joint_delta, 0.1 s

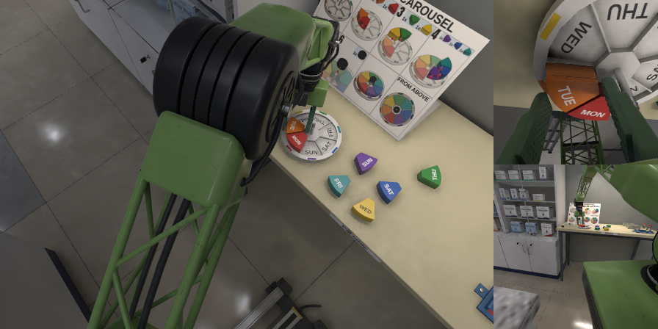R joints -7 55 75 -3 73 -7, 938 102 839, -37 -10 -92, 27 -96 0, 54. Torso joints 580. Base. Camera 469 -68 1596, 36 26 -90, 53 -84 -3

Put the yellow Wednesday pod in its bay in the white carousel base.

R500492494499519500500 B500500500
